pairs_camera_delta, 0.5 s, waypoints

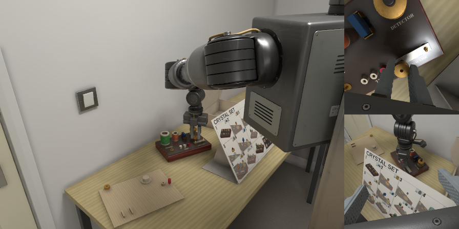R 412 -181 1099, -82 51 24, -8 -53 84, 110. L 115 106 1255, 3 91 42, 95 10 -30, 22. Base. Camera 709, -3 -91 -42

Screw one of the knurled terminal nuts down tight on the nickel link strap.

R: position x=+0 y=+0 z=+0 | L: position x=+0 y=+16 z=+6 grip=-5
